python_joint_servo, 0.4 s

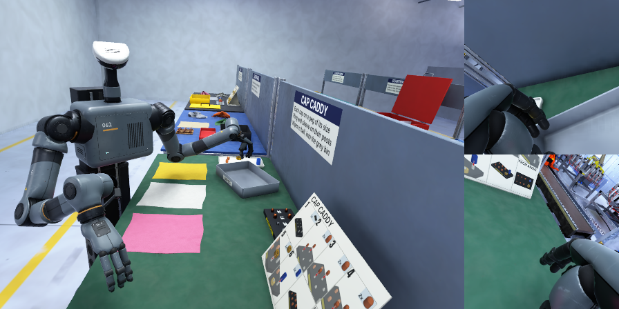R joints 13 27 -7 118 20 -89 21, 567 -273 131, 0 0 -100, 100 0 0, 96, tips 17 -13 122, 29 106 123, 6 107 125, -18 107 121. L joints -21 25 51 116 10 -91 40, 210 699 121, 0 0 -100, -13 -99 0, 29, tips 17 -24 123, 26 -69 124, 6 -69 125, -13 -40 67. Torso joints 667. Base. Camera 1164 -517 665, -62 71 -33, 74 67 6
right.servo_j([0.232, 0.475, -0.121, 2.056, 0.340, -1.554, 0.372])
right.gripper.move(0.096)
right.move_thumb(0.017, -0.013, 0.122)
right.move_index(0.029, 0.106, 0.123)
right.move_middle(0.006, 0.107, 0.125)
right.move_ring(-0.018, 0.107, 0.121)
left.servo_j([-0.362, 0.441, 0.894, 2.028, 0.183, -1.584, 0.701])
left.gripper.move(0.029)
left.move_thumb(0.017, -0.024, 0.123)
left.move_index(0.026, -0.069, 0.124)
left.move_middle(0.006, -0.069, 0.125)
left.move_ring(-0.013, -0.040, 0.067)
torso.move(0.667)
base.move(0.000, 0.000, 0.000)

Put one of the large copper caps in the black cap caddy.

right.servo_j([0.230, 0.475, -0.121, 2.056, 0.340, -1.554, 0.372])
left.servo_j([-0.436, 0.362, 1.026, 2.041, 0.178, -1.573, 0.703])
